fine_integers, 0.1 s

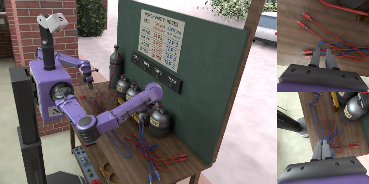R 414 -442 318, 4 42 -91, 100 -10 0, 6. L 419 356 115, 22 0 -98, -1 -100 0, 22. Base. Camera -166 -1292 984, 48 75 -45, 86 -50 8
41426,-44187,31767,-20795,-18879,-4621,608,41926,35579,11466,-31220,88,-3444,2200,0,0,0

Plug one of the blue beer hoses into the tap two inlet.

42837,-43709,36454,-21244,-18457,-4721,0,41746,37415,5757,-31257,92,-3379,2200,-5,0,6
